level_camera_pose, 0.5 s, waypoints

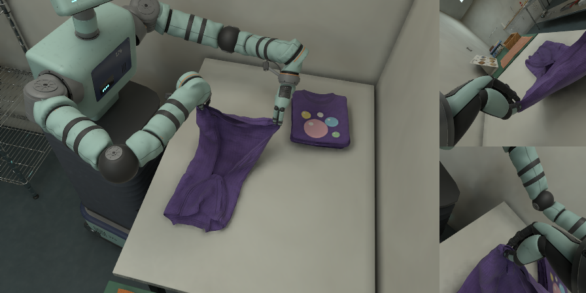R -51 863 843, 2 100 4, 28 -4 96, 0, tips 13 34 103, 18 46 105, 3 47 104. L 181 865 786, -3 99 -11, 21 11 97, 0, tips 14 -35 102, 18 -49 105, 4 -47 104. Base. Camera 1018, 0 79 62, 100 0 0
R487716461502600504528496596000t500500500i500500500m500500500 L545716446497599489521511597000t500500500i500500500m500500500 B500500500

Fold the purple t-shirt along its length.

R490725472497600492528508596000t501512495i499491496m500497499 L548725457496598481521519596000t500490496i499509497m500503499
